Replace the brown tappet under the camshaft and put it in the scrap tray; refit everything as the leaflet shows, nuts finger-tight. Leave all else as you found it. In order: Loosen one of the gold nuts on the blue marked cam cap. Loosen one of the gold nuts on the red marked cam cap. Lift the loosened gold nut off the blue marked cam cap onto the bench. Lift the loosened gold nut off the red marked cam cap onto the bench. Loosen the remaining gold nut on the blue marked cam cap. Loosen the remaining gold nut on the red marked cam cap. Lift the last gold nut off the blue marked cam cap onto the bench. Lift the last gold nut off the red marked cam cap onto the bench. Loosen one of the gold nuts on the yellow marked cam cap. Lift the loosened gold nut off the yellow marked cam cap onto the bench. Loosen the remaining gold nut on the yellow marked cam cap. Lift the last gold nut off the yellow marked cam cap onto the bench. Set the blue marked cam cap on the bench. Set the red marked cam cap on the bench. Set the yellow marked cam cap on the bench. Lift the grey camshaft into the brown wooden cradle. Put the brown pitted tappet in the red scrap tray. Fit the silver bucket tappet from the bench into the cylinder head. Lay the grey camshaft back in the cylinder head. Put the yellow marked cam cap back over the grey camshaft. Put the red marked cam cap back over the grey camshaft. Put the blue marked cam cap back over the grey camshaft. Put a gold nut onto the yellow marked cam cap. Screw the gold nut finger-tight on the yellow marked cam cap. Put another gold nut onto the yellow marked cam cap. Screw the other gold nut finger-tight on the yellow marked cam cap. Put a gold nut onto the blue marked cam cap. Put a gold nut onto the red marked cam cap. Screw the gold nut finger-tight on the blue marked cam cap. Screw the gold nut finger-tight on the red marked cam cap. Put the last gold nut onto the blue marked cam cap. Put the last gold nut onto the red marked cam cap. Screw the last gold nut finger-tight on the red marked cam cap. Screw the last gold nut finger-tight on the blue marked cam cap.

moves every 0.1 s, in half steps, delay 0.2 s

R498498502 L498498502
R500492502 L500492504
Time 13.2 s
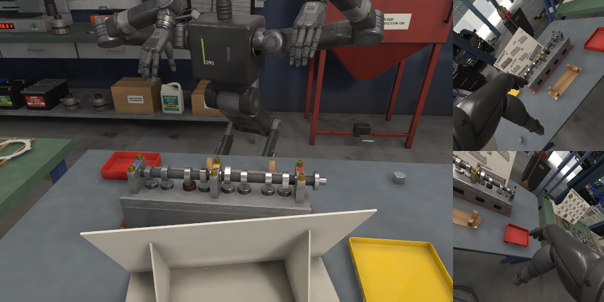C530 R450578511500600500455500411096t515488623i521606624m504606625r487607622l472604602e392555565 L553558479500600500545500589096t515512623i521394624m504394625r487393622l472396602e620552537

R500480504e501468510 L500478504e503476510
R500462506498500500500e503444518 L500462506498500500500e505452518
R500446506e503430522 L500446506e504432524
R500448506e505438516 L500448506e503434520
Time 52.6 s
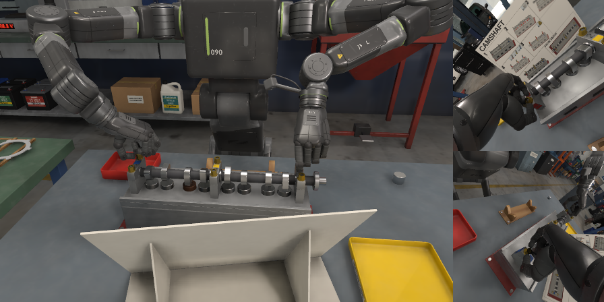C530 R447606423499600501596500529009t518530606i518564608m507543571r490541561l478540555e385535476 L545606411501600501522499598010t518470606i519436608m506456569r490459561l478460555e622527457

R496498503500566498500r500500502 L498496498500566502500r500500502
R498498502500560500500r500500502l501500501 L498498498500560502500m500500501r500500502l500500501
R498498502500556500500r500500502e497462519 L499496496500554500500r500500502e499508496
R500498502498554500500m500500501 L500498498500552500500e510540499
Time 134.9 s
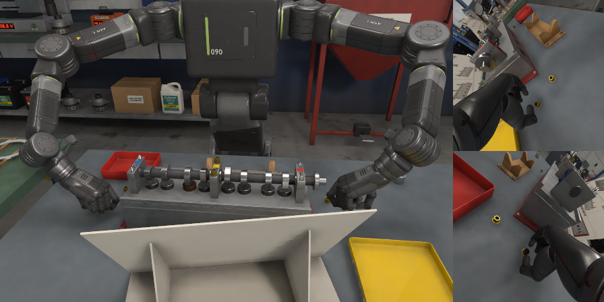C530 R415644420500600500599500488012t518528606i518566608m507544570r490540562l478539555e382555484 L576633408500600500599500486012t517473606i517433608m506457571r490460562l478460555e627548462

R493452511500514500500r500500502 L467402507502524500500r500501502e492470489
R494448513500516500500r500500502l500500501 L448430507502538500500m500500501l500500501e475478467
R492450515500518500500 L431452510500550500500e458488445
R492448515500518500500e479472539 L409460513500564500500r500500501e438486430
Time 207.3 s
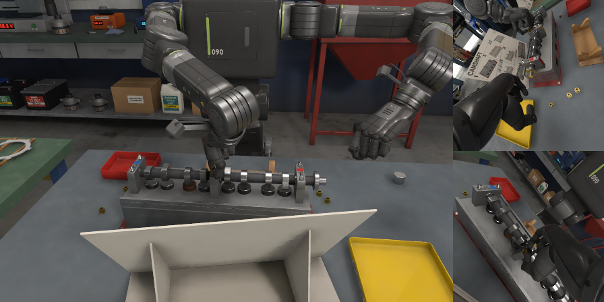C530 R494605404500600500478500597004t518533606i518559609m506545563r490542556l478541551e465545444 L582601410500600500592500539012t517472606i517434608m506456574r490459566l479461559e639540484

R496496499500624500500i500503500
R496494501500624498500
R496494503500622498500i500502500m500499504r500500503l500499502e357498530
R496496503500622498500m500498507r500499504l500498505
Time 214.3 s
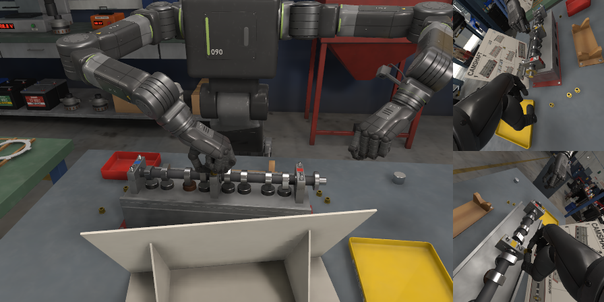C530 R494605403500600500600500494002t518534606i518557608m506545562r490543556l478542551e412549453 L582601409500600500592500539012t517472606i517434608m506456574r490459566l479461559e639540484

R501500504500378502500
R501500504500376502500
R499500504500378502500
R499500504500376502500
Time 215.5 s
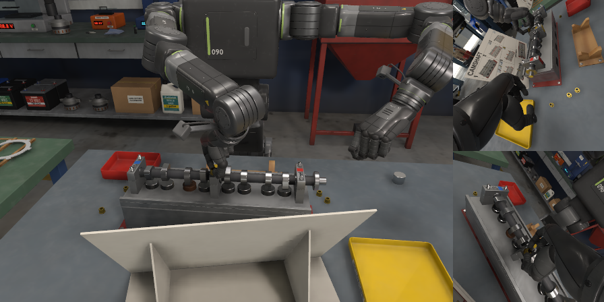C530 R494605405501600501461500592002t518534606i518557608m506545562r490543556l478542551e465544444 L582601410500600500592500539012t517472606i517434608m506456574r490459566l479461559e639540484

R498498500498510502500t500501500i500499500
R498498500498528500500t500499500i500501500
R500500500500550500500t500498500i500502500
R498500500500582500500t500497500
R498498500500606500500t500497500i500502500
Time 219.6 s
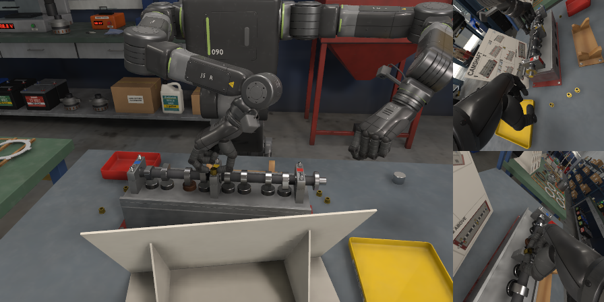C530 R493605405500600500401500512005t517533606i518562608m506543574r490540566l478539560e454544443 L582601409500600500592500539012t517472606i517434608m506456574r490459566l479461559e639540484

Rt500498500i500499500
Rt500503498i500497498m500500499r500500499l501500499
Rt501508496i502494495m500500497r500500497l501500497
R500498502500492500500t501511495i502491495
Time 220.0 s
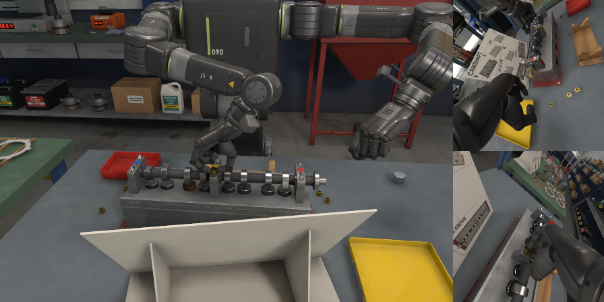C530 R493605405500600500401500512004t518532607i518558608m506543574r490540566l478539560e454544443 L582601410500600500592500539012t517472606i517434608m506456574r490459566l479461559e639540484

R498498502500470500500m500500497r500500497
R496498501500442500500t501510496i501490495m500500497r500500497l501500497
R496498501500410500500m500500497e444490502
R496498499500390500500i502489495m500500497r500500497
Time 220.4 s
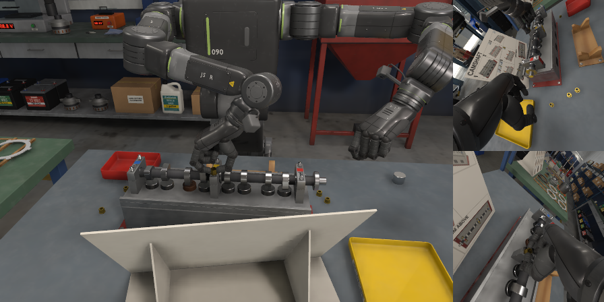C530 R493606405500600500400500505002t518534606i519558607m506543571r490540563l479539557e453543443 L582601409500600500592500539012t517472606i517434608m506456574r490459566l479461559e639540484

R496498499500380500500t501510495m500500497r500500497l500500498
R496498499500380500500e413466514
R498498498500378500500m500500497r500501497l500501498
R500498498500380500500e407474527
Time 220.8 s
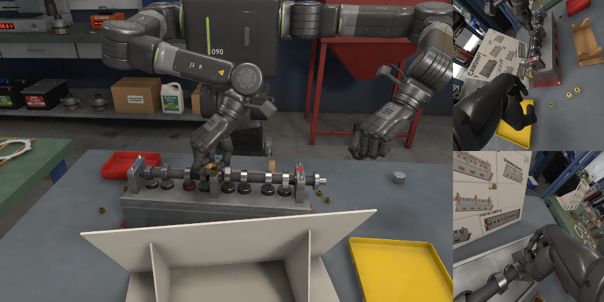C530 R493605405500600500420500440001t517534606i520558608m506543567r490540560l479539554e440540444 L582601410500600500592500539012t517472606i517434608m506456574r490459566l479461559e639540484

R500498498502378500500 Le500498498
R500498500502380498500t502510495m500501498r499501499l500501499
R500498500500388498500
R500500502500398498500e453488525
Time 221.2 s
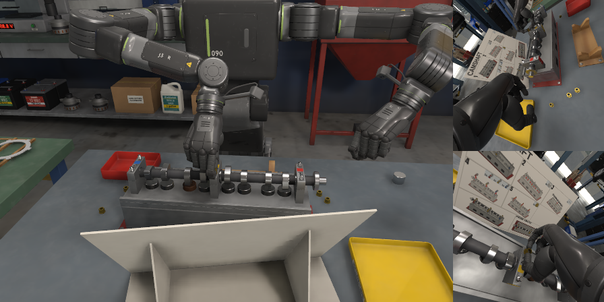C530 R493605404499600500491500400001t517534606i521557608m506543564r491540557l479540552e421534449 L582601410500600500592500539012t517472606i517434608m506456574r490459566l479461559e639541484

R500498502500410500500m500501499r500502499l500501499
R500498502502424498500
R500498502502432498500
R500498502500434498500
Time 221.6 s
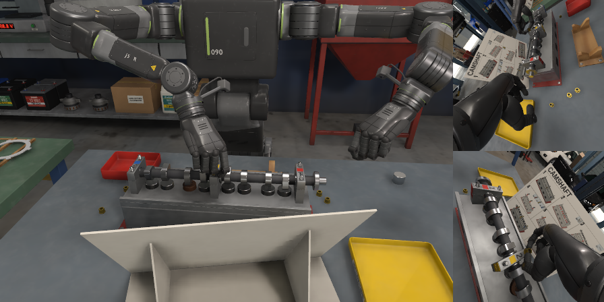C530 R493605403499600500558501419002t517534606i521557608m506545563r490541557l479541551e411531454 L582601409500600500592500539012t517472606i517434608m506456574r490459566l479461559e639540484

R500498502500434500500e496560499
R500498502500430500500e500580498
R500498502500428500500
R500498502498418500500
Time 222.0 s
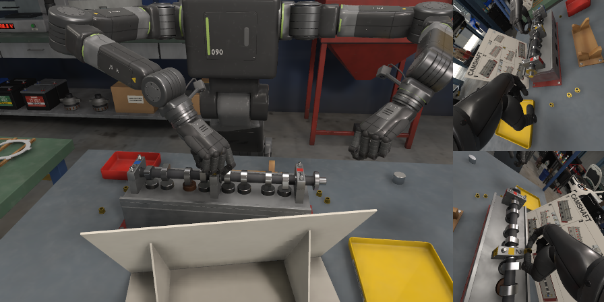C530 R493605403499600500588501453002t517534606i521557608m506545562r490543556l478542551e409536455 L582601409500600500592500539012t517472606i517434608m506456574r490459566l479461559e639540485

R500498502498406500500
R501498504500394500500
R501498504500386500500e605512459
R501498504500380500500
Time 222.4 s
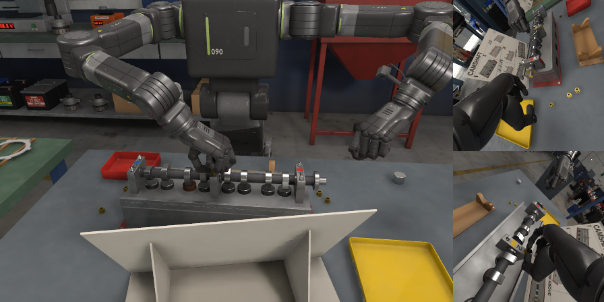C530 R494605403499600500600501506002t517534606i521557608m506545562r490543556l478542551e415548452 L582601410500600500592500539012t517472606i517434608m506456574r490459566l479461559e639539484

R501498504498378500500t503510495i500490493
R499498504498378500500
R499498504498378502500e648480488
R497496506498380502500
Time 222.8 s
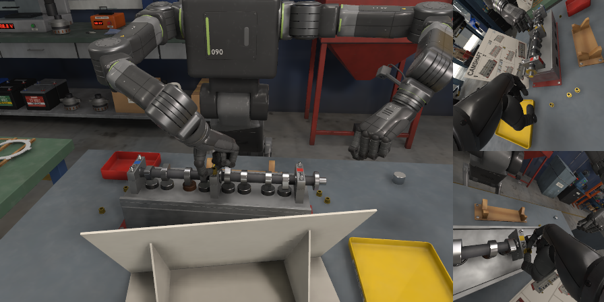C530 R494605404501600500565499576002t518534606i520557608m506545562r490543556l478542551e437550445 L582601409500600500592500539012t517472606i517434608m506456574r490459566l479461559e639540484

R497496505498382502500e608472505
R495496505498396502500e571466504
R494492503499434504500
R496490503
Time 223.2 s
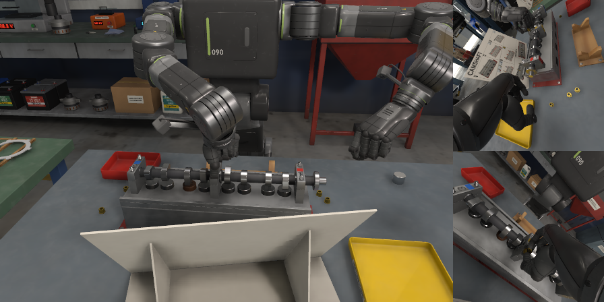C530 R495605405502600501489499599002t519534606i518557608m506545562r490543556l478542551e461547444 L583601409500600500592500539012t517472606i517434608m506456574r490459566l479461559e639540484

R496488501496494503500
R496484501
R496482501e504480499
R496482503
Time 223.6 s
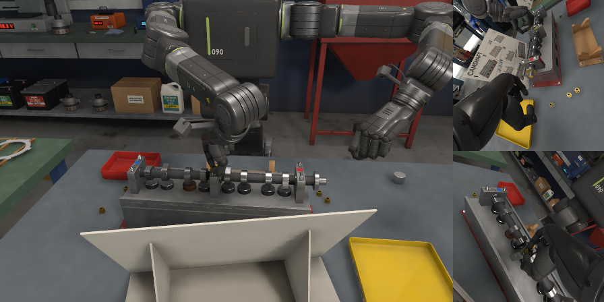C530 R494604405500600501461500592002t519534606i518557608m506545562r490543556l478542551e465543444 L582601409500600500592500539012t517472606i517434608m506456574r490459566l479461559e639540484

R498486502
hold
R496496503
hold
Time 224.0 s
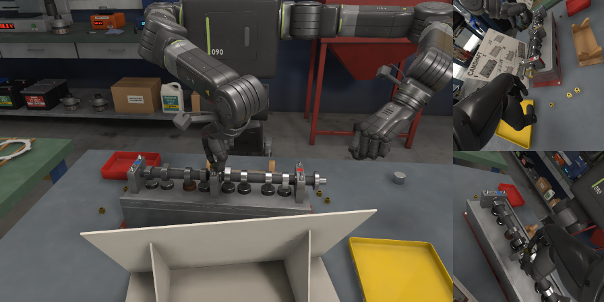C530 R494601405500600500461500592002t519534606i518557608m506545562r490543556l478542551e465539444 L582601409500600500592500539012t517472606i517434608m506456574r490459566l479461559e639540484

hold
R493492505500506500500
R481484509500514500500
R456484516502532500500e425500494
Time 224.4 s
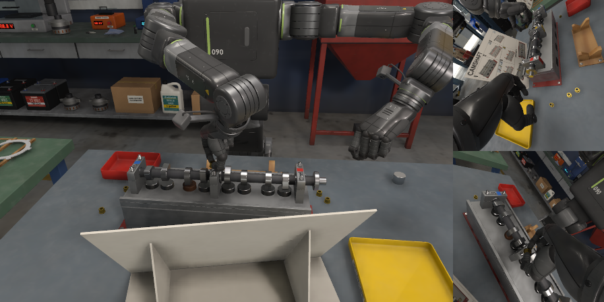C530 R494601405500600500461500592002t519534606i518557608m506545562r490543556l478542551e465539444 L582601409500600500592500539012t517472606i517434608m506456574r490459566l479461559e639540484

R423488527502558500500e367512498
R394494537500580500500e325522508
R380492539500590500500t500510495
R375496543500596498500
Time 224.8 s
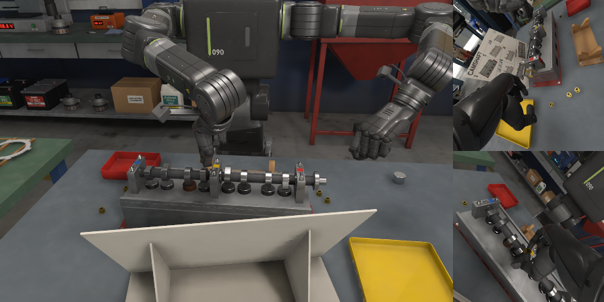C530 R487599407500600500481500598002t519534606i518557608m506545562r490543556l478542551e450539443 L583601409500600500592500539012t517472606i517434608m506456574r490459566l479461559e639540484

R375496545500598498500e319504577
R377496545502596498500e335500595
R377496543502596498500e350498613
R380506541502592498500e371502621
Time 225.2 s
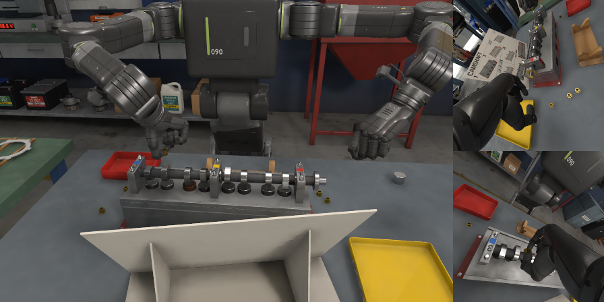C530 R462598415500600499543501590002t519534606i518557608m506545562r490543556l478542551e412541453 L582601409500600500592500539012t517472606i517434608m506456574r490459566l479461559e639539484

R388518538502586500500e395506619
R404542533502572500500e423514603
R421566527500560500500e445520586
R436590521500548500500
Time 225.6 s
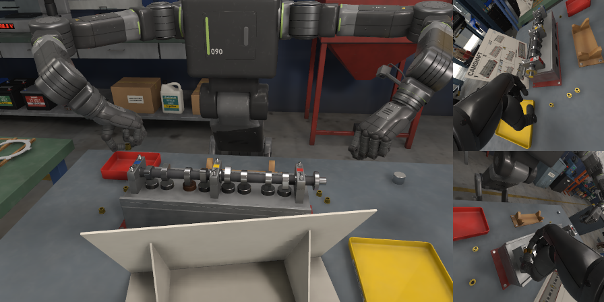C530 R439599422500600500588500547002t519534606i518557608m506545562r490543556l478542551e386541475 L582601410500600500592500539012t517472606i517434608m506456574r490459566l479461559e639540484

R446606518500540500500
R452616517500536500500
R454620516498536500500
R458612516498532500500e495534523
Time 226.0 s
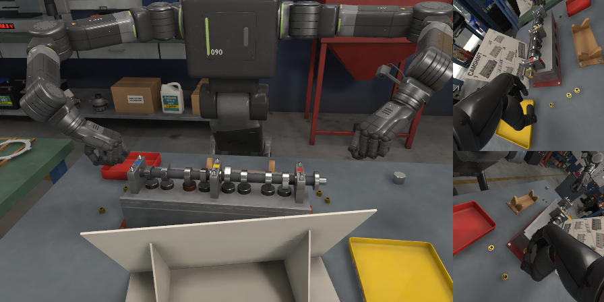C530 R425616427500600501599500512002t519534606i518557608m506545562r490543556l478542551e378547489 L582601410500600500592500539012t517472606i517434608m506456574r490459566l479461559e639540484

R467596513498524500500e500528514
R479574507498514500500e505526503
R490558503e507524495
R498534500500502500500
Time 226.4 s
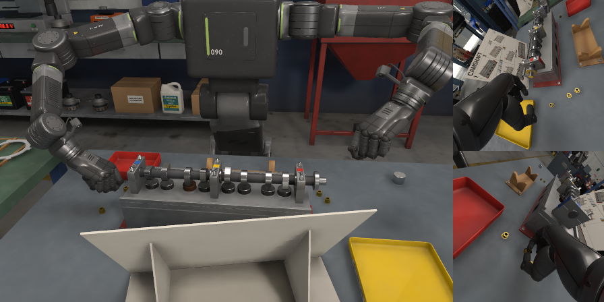C530 R417638430500600500600500491002t519534606i518557608m506545562r490543556l478542551e376554494 L582601410500600500592500539012t517472606i517434608m506456574r490459566l479461559e639540484

R502514500 L500498500
hold
hold
hold
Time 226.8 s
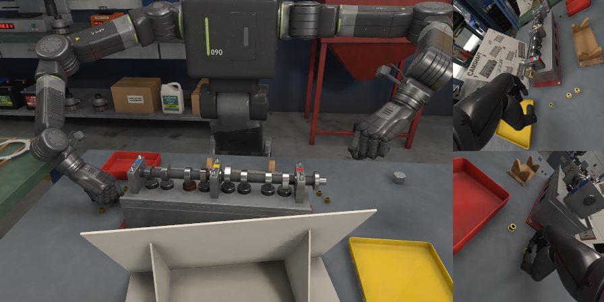C530 R416646430501600500599500488002t519534606i518557608m506545562r490543556l478542551e378558493 L582601410500600500592500539012t517472606i517434608m506456574r490459566l479461559e639540484

hold
Rt499510495i502490494
R500498500
hold
hold
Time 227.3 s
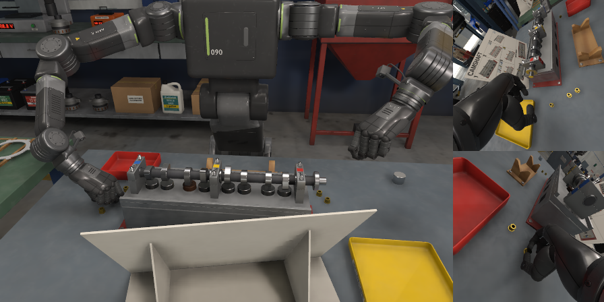C530 R416646430500600500599500488002t518534606i518557608m506545562r490543556l478542551e378558493 L582601410500600500592500539012t517472606i517434608m506456574r490459566l479461559e639540484

R500498500t500507497i501492496 L500490502t500503500i500497500
Rt500502499i500498499 L500480502t500504500
Rt500499500i500501500 L498474500
Rt500498500i500502500 L496476501500498500500
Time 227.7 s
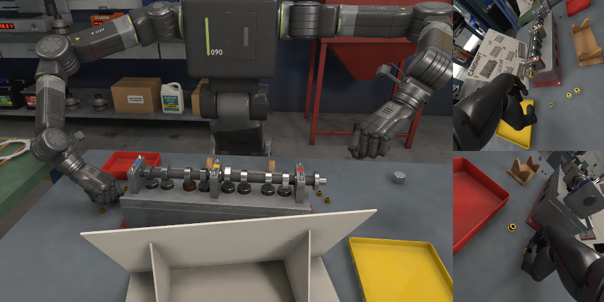C530 R416646430500600500599500488002t518534606i518557608m506545562r490543556l478542551e378558493 L582600410500600500592500539014t517473606i517433608m506456574r490459566l479461559e639540484

Rt501497500i500502500 L490480499500494500500
R500494500t501497500i500502499 L482482498500486500500
R502474500500502500500t500494501i499507500m500499502r500499502l500499501 L469488498500478500500
R504446499498508500500t499492501i499509500m500498507r500499504l500498504 L459494498502470500500
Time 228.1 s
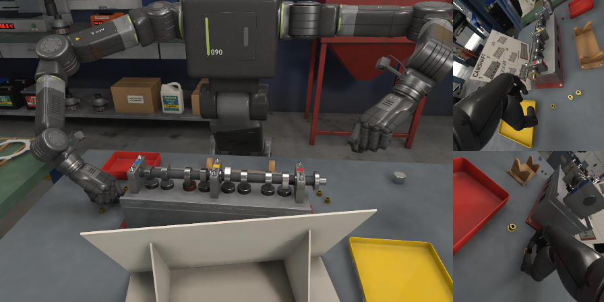C530 R416646430500600500599500488006t518531606i518560608m506545562r490543556l478542551e378558493 L581596409500600500591500542017t517476606i517431608m506456574r490459566l479461559e640539485

R515414494498526500500t499495500i499508500m500499508l500499503 L449498497500462500500
R529392488500546500500m500499507r500499506l501499505 L441500496500454500500
R538376485500560500500m500500505e479442541 L435502495500450500500
R542374484500564500500m500500504r500499505l500500503e483442539 L432502493500448500500
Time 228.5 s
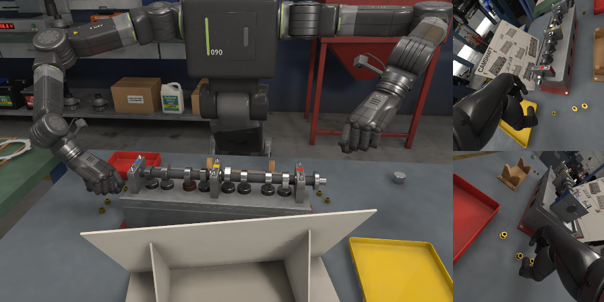C530 R418634429500600500597500476017t517524607i517569608m506543569r490542560l478540554e375554496 L573595408501600500579499561017t517476606i517431608m506456574r490459566l479461559e639539484

R544382482500564498500r500499503l500500502 L435502495500450500500
R542394482502564498500r500500502l500500502 L437504495498452500500
R542418482502566498500r500500501 L441502494498456500500e468490440
R542444482502566500500 L447502493500458500500e463488438
